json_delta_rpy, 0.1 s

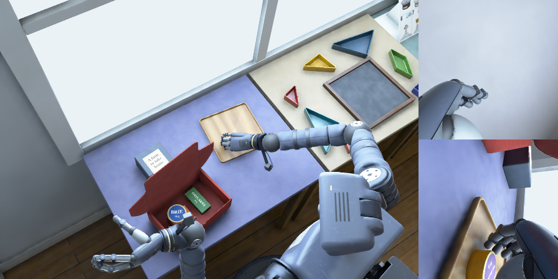R 606 -229 24, 56 -32 -76, 49 87 0, 59, tips 15 10 124, 21 84 126, 4 84 126, -13 85 122, -27 86 110. L 438 431 546, 86 48 17, 51 -83 -22, 96, tips 15 12 123, 21 -106 124, 4 -106 125, -13 -107 122, -28 -104 102. Base. Camera 63 472 1603, 34 -35 -87, -68 -74 3

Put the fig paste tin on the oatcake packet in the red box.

{"right": {"grip": 0.54, "index": {"index_x": 0.0, "index_y": -2.2, "index_z": 0.0}, "middle": {"middle_x": 0.0, "middle_y": -2.1, "middle_z": 0.0}, "ring": {"ring_x": 0.0, "ring_y": -2.2, "ring_z": 0.0}}}
